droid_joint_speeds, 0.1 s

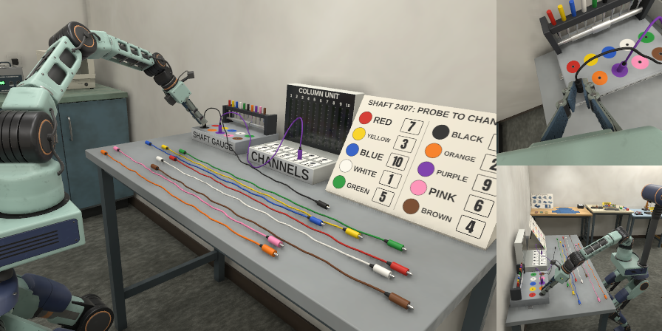R joints -54 57 -37 58 2 42 47, 722 368 85, 64 -9 -76, -14 -99 1, 17. Torso joints 223. Base. Camera -111 -848 402, 63 70 -33, 75 -66 3

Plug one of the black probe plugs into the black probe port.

[0.00, 0.01, 0.00, 0.01, -0.01, -0.03, -0.01, 0.83, 0.001, 0.000, 0.000, 0.00]
